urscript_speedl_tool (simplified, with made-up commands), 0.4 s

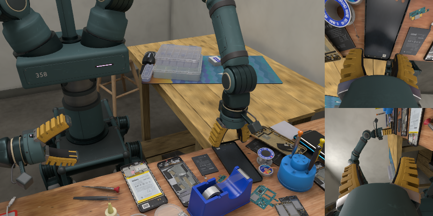R -211 421 506, 94 0 35, 0 100 0, 75. L 192 521 627, 0 100 0, -96 0 -28, 62. Camera 566, 0 55 84, 100 0 0

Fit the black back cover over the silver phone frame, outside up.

right: speedl(in_tool([0.000, 0.000, 0.000, 0.00, 0.00, 0.00]), a=5)
right: rq_move(39)
left: speedl(in_tool([0.002, -0.004, 0.064, 0.00, 0.00, 0.03]), a=5)
left: rq_move(54)
